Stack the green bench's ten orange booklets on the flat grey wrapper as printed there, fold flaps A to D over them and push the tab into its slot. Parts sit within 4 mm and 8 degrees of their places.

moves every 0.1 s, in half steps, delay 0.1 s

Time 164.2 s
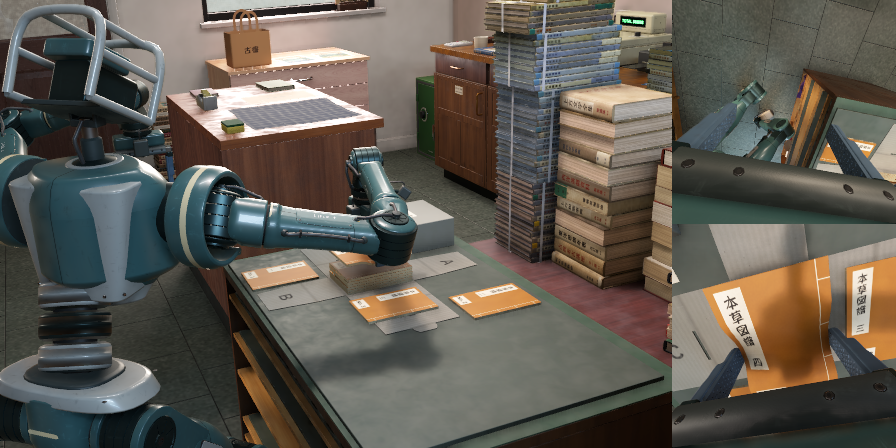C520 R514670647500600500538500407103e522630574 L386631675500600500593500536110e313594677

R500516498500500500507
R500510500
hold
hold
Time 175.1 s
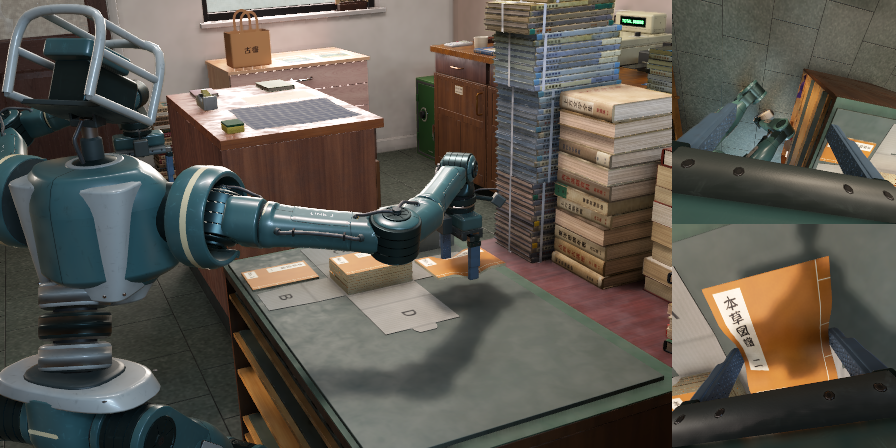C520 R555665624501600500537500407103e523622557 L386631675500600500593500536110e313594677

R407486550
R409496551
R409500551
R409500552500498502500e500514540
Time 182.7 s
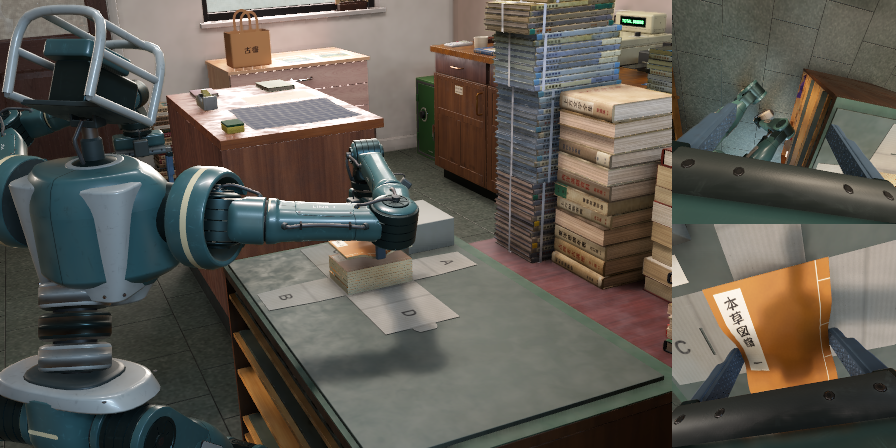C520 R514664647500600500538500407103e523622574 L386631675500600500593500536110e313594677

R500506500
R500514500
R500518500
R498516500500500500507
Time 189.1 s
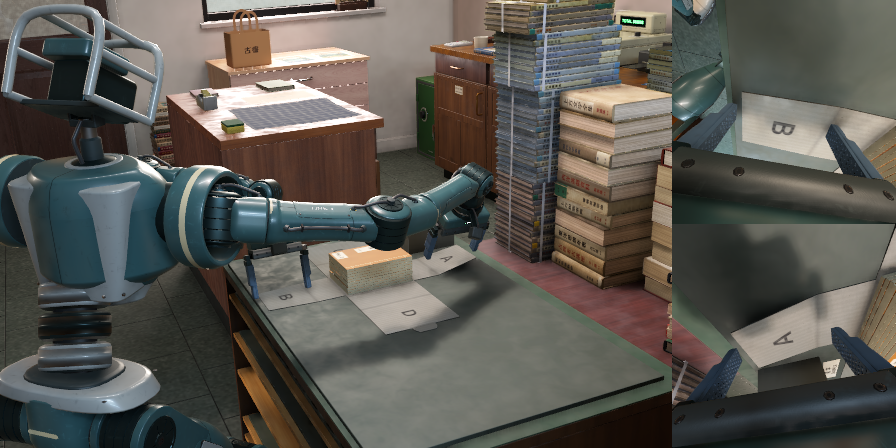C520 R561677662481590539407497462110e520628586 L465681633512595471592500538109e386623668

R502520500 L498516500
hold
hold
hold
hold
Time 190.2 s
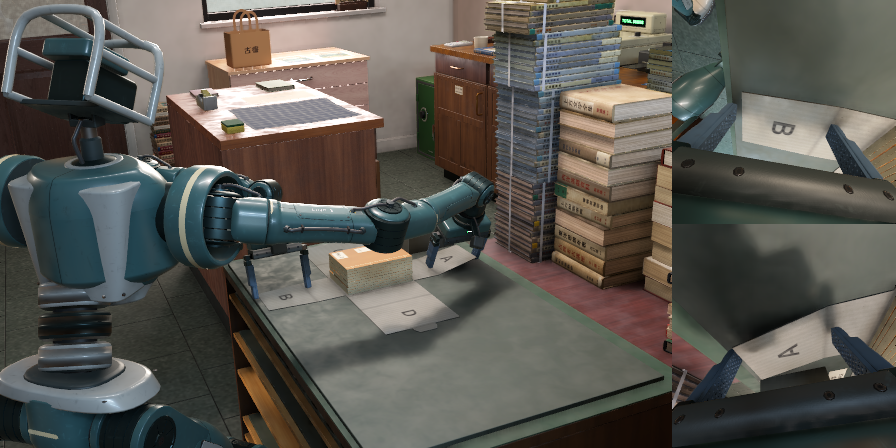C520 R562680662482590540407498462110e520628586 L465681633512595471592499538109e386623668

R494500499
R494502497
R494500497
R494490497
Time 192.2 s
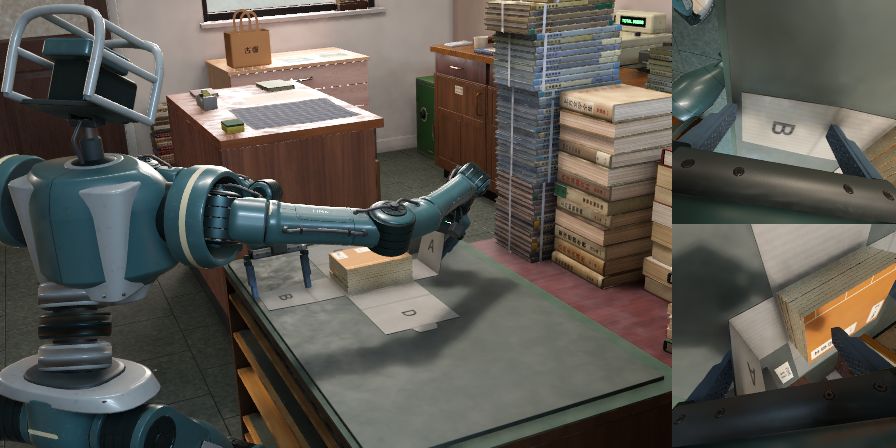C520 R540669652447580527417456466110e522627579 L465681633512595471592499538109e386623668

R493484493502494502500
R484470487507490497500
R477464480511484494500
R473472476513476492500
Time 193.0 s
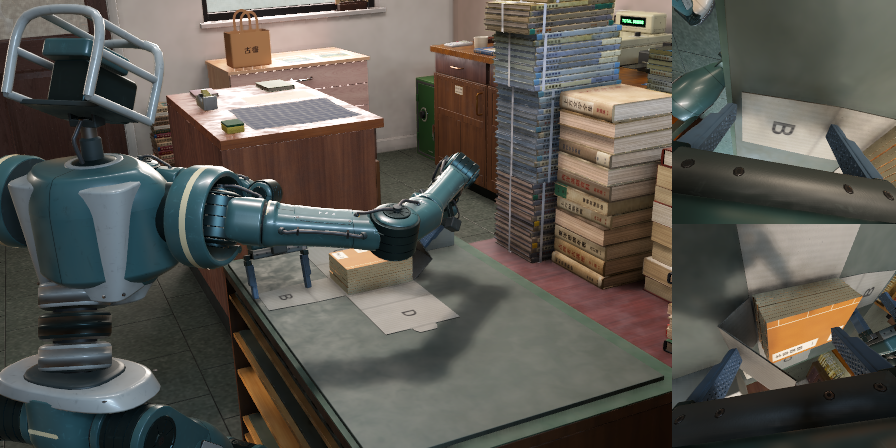C520 R532660644447580526427472438110e523624565 L465681633512595471592499538109e386623668

R491500491505488497500
hold
hold
R500502500500500500500
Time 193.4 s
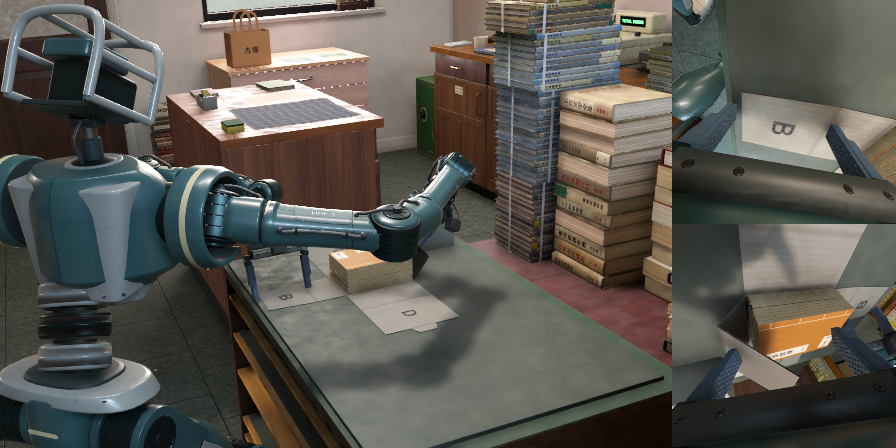C520 R531660642447581526430475433110e523624563 L465681633512595471592499538109e386623668

hold
hold
hold
R500504498500496500500
R499504496502492498500
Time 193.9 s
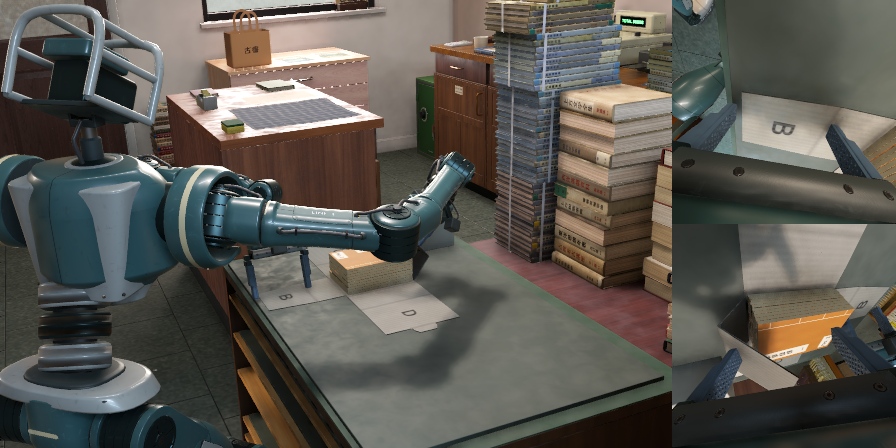C520 R531660642447581526430476432110e523623563 L465681633512595471592499538109e386623668

R495504491507486495500
R492504487509480491500
R491506482512472488500
R491508480514468486500
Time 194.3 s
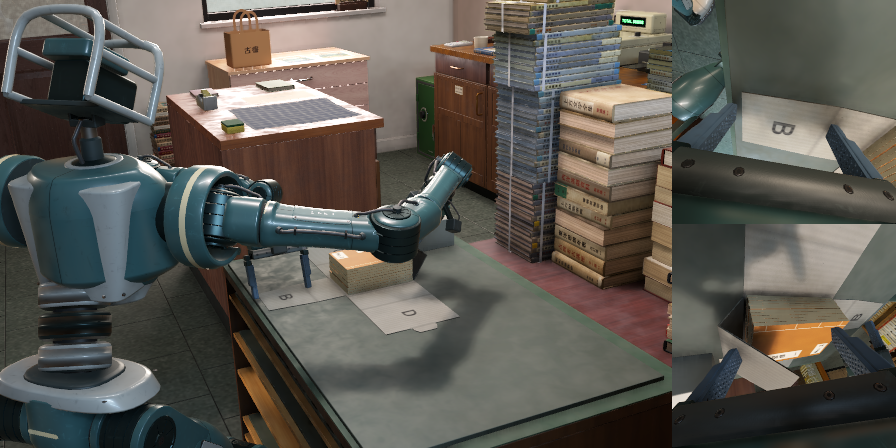C520 R529660639449583524440486422110e523623560 L465681633512595471592499538109e386623668

R493510481514466486500
R495512481515466484500
R497514483513464482500
R497514483513464482500
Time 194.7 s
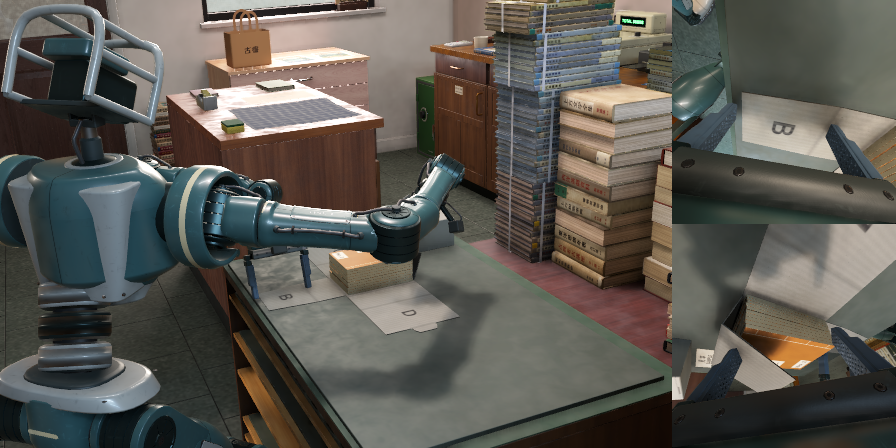C520 R528662635454587521461502408110e523621555 L465681633512595471592499538109e386623668

R498516486513464482500
R500516486513462480500
R504518488514460478500
R507518491512460478500
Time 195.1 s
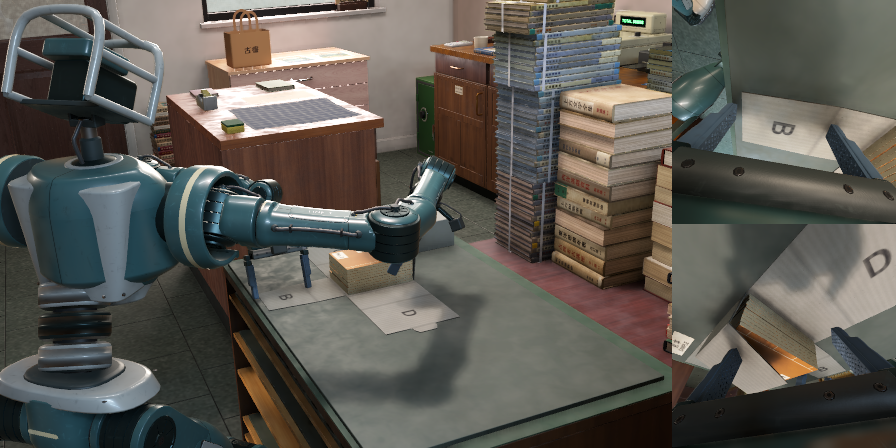C520 R527665632463591518490516402110e523619552 L465681633512595471592499538109e386623668

R511518494509466481500 L498510500499500506500
R513516496507472483500 L498504500499500504500
R510516498504480488500 L498494500500500500500
R506512499501490494500 L496484499502500498500
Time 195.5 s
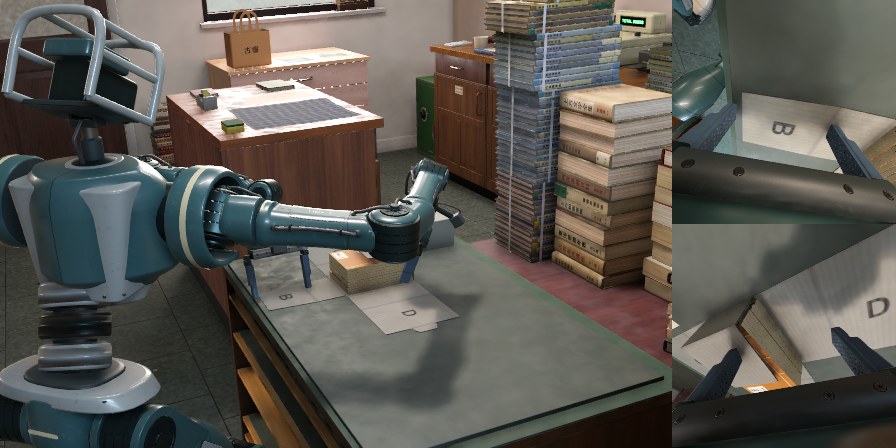C520 R530668631471594517514522403110e522619551 L465681633513595472592499538110e386623669

R502508500 L498478498503500496500
L500484500
R500506500498500500500
L500498500500500500500
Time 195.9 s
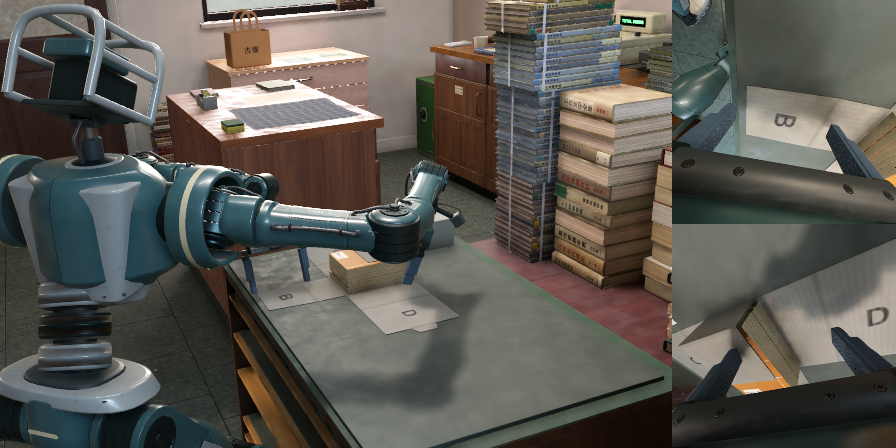C520 R530669631472594517516522404110e522619551 L465677633515595473592497538110e385621670

L500500500
hold
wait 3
R497506504 L500500502 B500500498
R495506507 L497500504500498500500 B500500497
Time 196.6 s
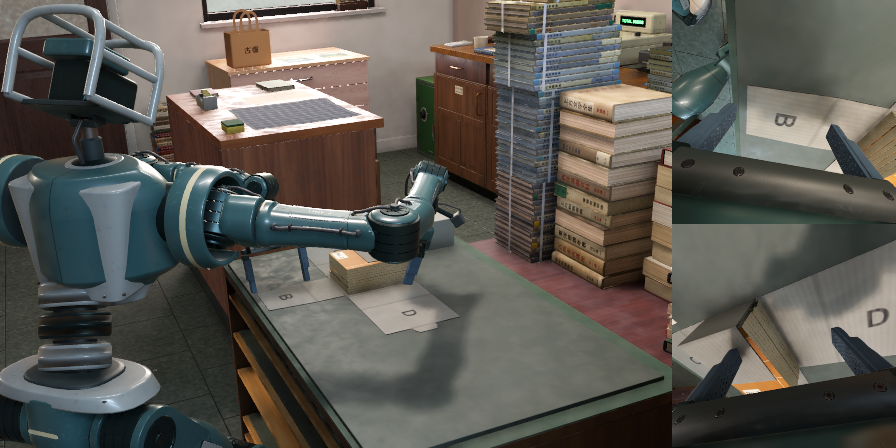C520 R530669631472594517516523404110e522619551 L465677633515595473593497538110e385621670

R494506509498498502500 L497500506 B500500495
R494506513 L494502509500496500500 B500500494
R493506517496498499500 L493502509 B500500492
R491504521496498499500 L492502511500496500500 B499500490
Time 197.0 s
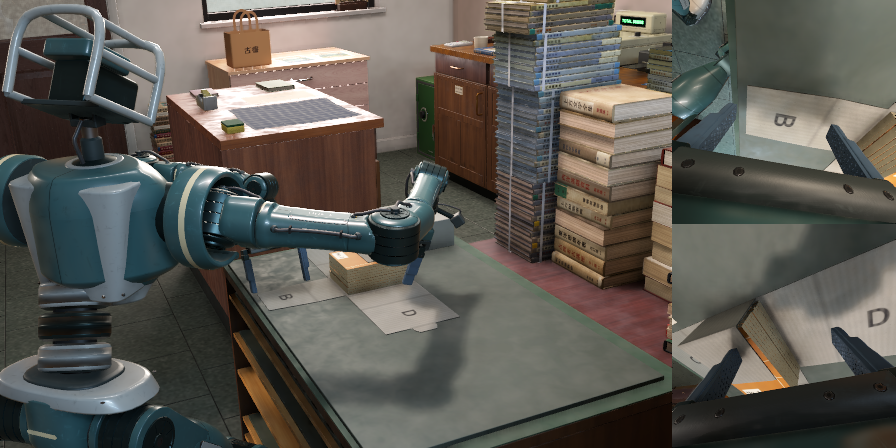C520 R530669631472594517516522404110e522621551 L465677633515595473592496538110e385621671

R490506523498496500500 L492500513500496500500 B499500489
R488506524498496502500 L490500515500496500500 B500500488
R487504528496494501500 L490500515500494500500 B500500486
R487504532496494499500 L489502517500494500500 B500500485
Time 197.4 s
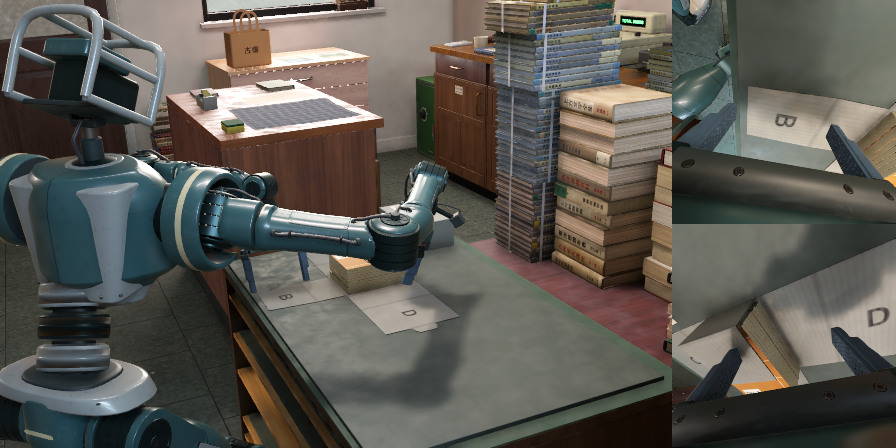C520 R530669631471594517516522404110e522623551 L465677633515595473592496538110e386621673

R485506534498494500500 L487500518500494500500 B500500484
R484506536498494500500 L485500520500492500500 B500500482
R484506540498492502500 L485500520500492500500e482494513 B499500481
R483504542498492502500e503508545 L484502522500492500500e480492513 B499500480
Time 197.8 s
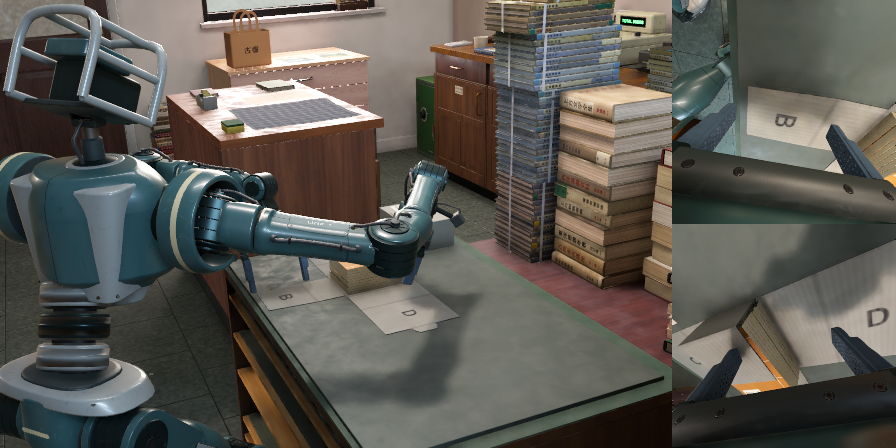C520 R530669631471594517516523404110e521627552 L465677633515595473592496538110e387620676

R481504544498492500500 L484502524500492502500 B499500479
R481504544496492499500 L482500525500492502500 B500500478
R479504545498492500500 L482500524500492500500 B500500478
R480504548498492500500 L482500525500490500500 B500500477
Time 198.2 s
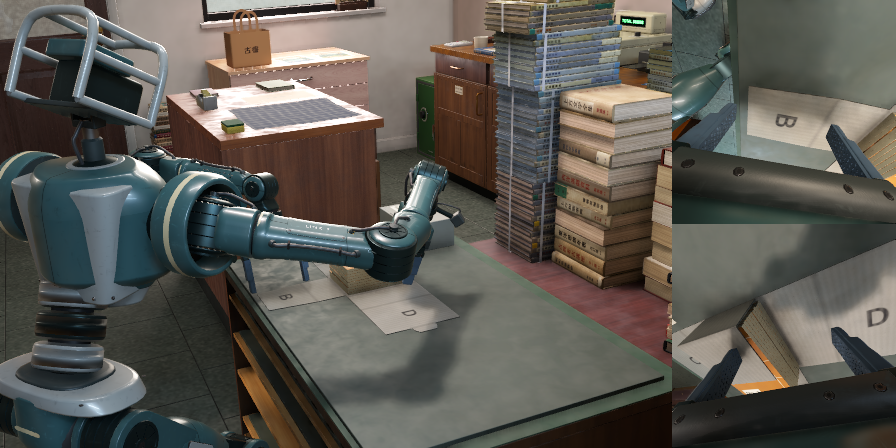C520 R530669631472594517516522404110e520628552 L465677633515595473592496538110e388620679

R480504550498492500500 L482502525500490500500 B499500477
R478504549498490502500 L482502527500490500500 B499500476
R478504549498490502500 L480500527500490500500 B499500476
R478504551498490500500 L480500527500490500500 B500500475
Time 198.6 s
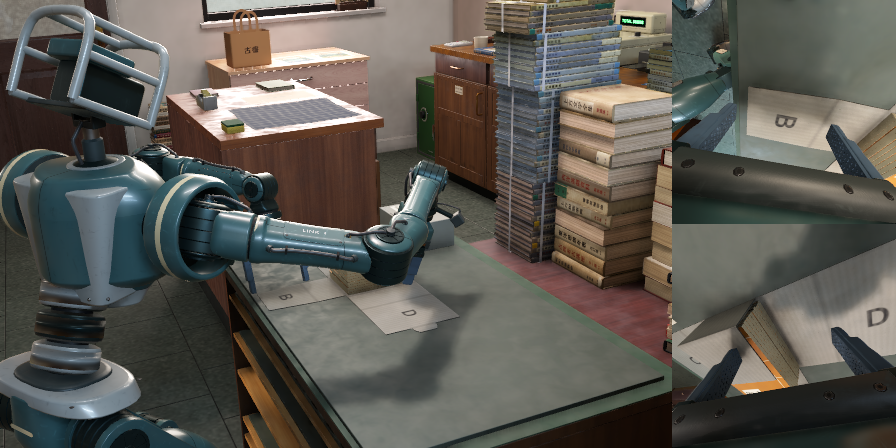C520 R530669631471594517516522404110e518630553 L464677633515595473592496539110e390620683

R478504551498492500500 L480500525500490500500 B500499475
R478504551498492500500 L480502527500492500500 B500499475
R480504550498490500500 L482500527500490502500e473494516 B499500476
R480504550498490500500 L480500527500490502500e473492516 B499500476
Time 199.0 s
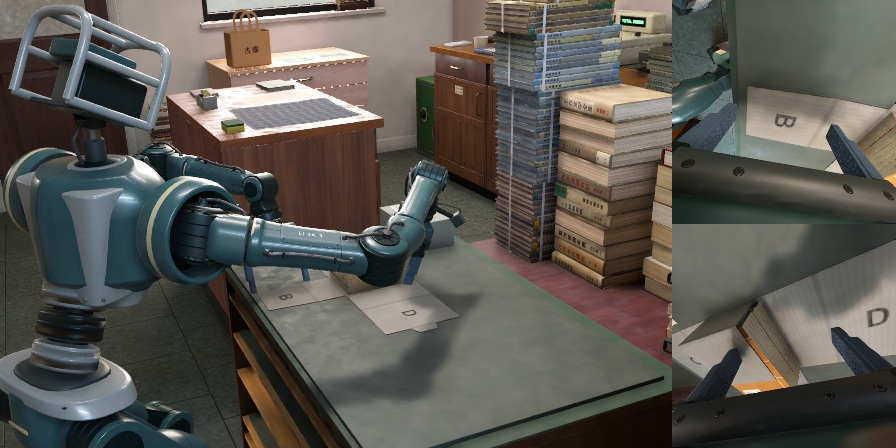C520 R530669631472594517516522404110e516630554 L465677633515595473592496538110e392619686

R478504549498492500500 L480500527500490500500e473492516 B499500476
R478504549498492500500 L482502525500492500500 B500500476
R480504548498492502500 L482500525500492500500 B500500476
R481504546498492502500 L482500524500490500500 B500500477
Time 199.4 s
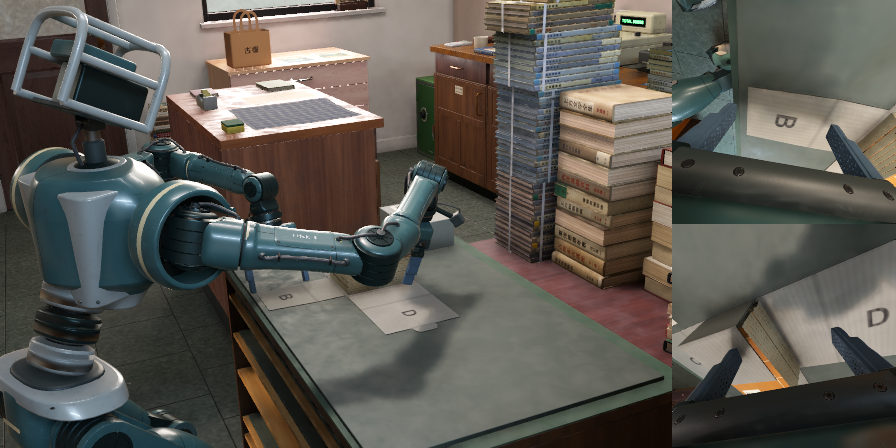C520 R530669631472594517516522404110e513630555 L465677633515595473592496538110e394618689

R481504544498492500500 L482500524500490500500 B499500478
R483504542498492500500 L482502524500492500500 B499500479
R484504540498492500500 L484502522500492500500 B499500480
R484504538496494499500 L485502520500494502500 B500500481
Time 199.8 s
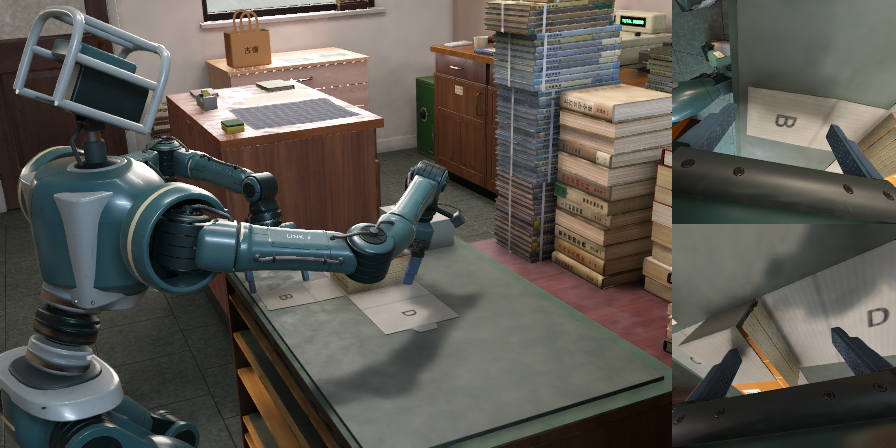C520 R530669631471594518516523404110e510629557 L465677633515595473592496538110e396618692

R485504534496494499500 L487500520500494502500 B500500482
R487504532498494500500 L487500518500494500500 B500500483
R489504531498494500500 L487500516500494500500 B499500485
R489504529498496500500 L490500515500494500500 B499500486
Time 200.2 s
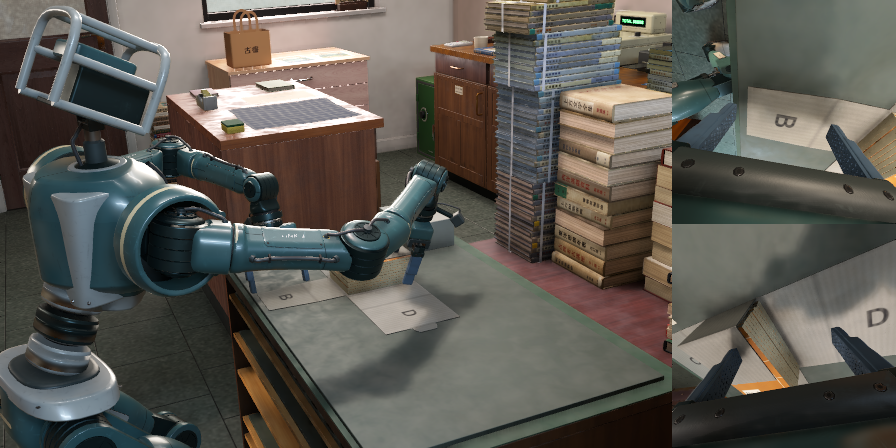C520 R530669631472594517516522404110e508628558 L465677633515595473592497538110e397618694

R490504525498496500500 L490500515500494500500 B500500487
R490504523 L492500513 B500500488
R493502519498498502500 L492502511500496500500 B500500490
R494504515498498502500 L493500507 B500500492
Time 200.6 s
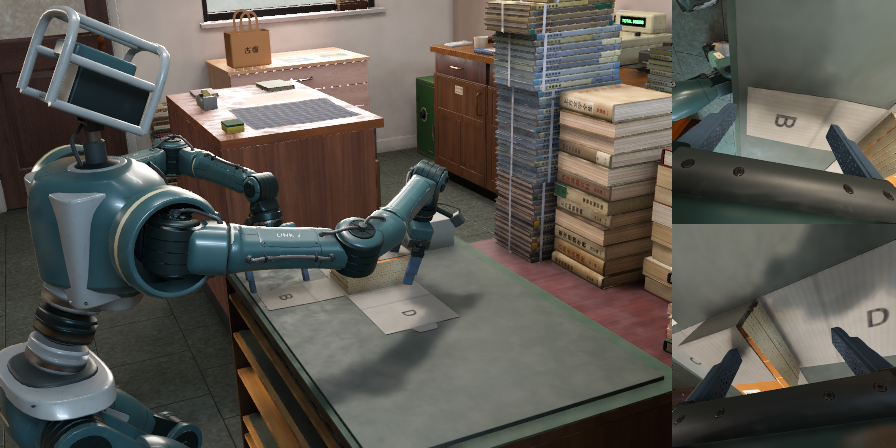C520 R530669631471594518516523404110e506627559 L465677633515595473592496538110e398618695

R496504512496498499500 L495500507500498500500 B500500493
R496504510 L497500506500498500500 B500500495
R497504506498500500500 L497500504 B500500497
R499504504 B500500498
